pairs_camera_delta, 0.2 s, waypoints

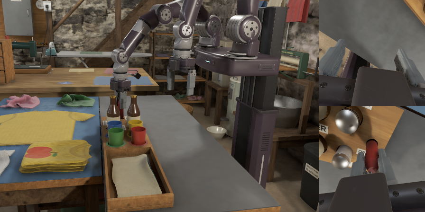R -178 -4 1358, -3 96 28, -68 -23 70, 25. L 80 -64 1142, -3 96 28, -66 -23 71, 94. Base. Camera 486, 3 -96 -28

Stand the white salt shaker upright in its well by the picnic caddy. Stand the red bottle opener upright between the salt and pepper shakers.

R: position x=+0 y=-1 z=+0 rotation rx=+0.0 ry=+0.1 rz=+0.0 grip=-5 | L: position x=-1 y=+0 z=+0 rotation rx=+0.1 ry=-0.3 rz=-0.1 | base forward=+0 left=+0 turn_left=+0.0
